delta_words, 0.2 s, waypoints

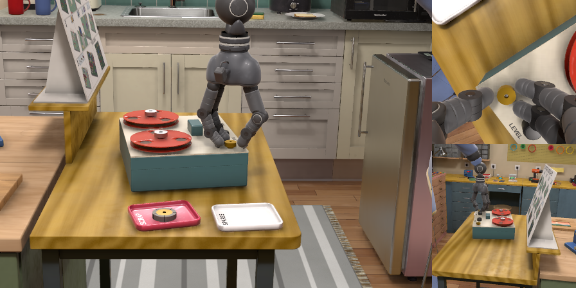R 41 408 1402, 0 100 0, -91 0 42, 24, tips 0 -24 176, 15 22 178, -15 22 178. Base. Camera 512, 1 29 96, 100 -2 0

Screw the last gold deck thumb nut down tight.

R away 1 ccw 17t500500500i500500500m500499500 B500500500
